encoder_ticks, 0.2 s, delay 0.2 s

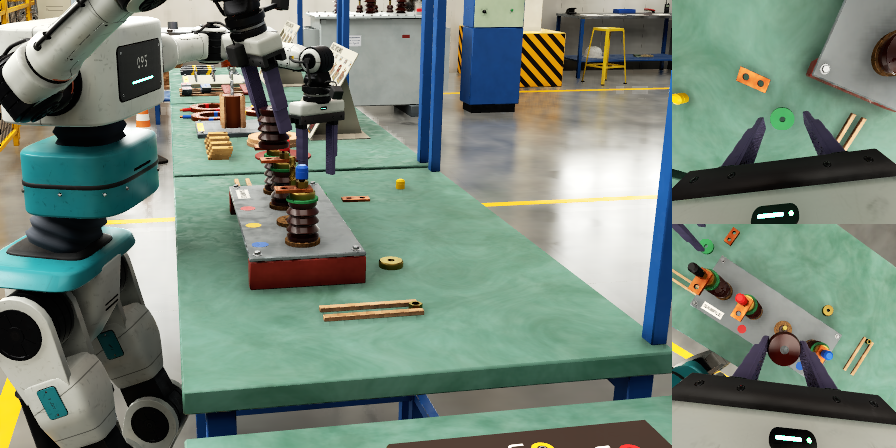R joints 127 22 -98 110 -67 73 41, 392 6 254, 20 20 -96, 71 -71 1, 55. L joints 92 84 -96 107 -91 86 -17, 386 446 62, 0 -1 -100, -64 -77 1, 71. Torso joints 368. Base. Camera 761 -1531 532, -16 95 -28, 99 17 0
3488,2303,929,3297,1286,2874,2510,55,3094,3001,955,3264,1017,3025,1855,71,368,0,0,2048

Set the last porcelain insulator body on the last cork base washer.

3486,2307,931,3295,1288,2874,2506,48,3071,3023,945,3259,1002,2995,1830,71,368,0,0,2048
